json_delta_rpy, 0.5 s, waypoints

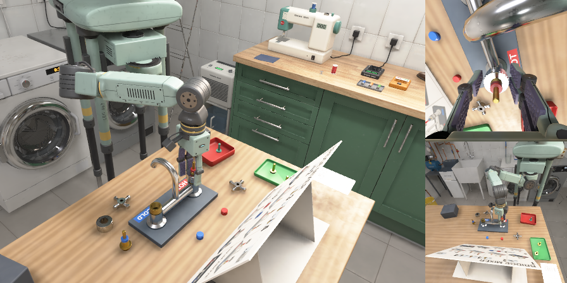R 710 -101 88, 1 -1 -100, -100 0 -1, 47. Base. Camera 1291 -498 681, -65 52 -56, 59 80 6

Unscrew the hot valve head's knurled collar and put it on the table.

{"arm": {"position": {"x": -4.0, "y": 0.9, "z": -0.1}, "rotation": {"roll": 0.0, "pitch": -0.1, "yaw": -33.8}, "grip": 0.28}, "base": {"forward": -0.1, "left": -0.1, "turn_left": 0.0}}
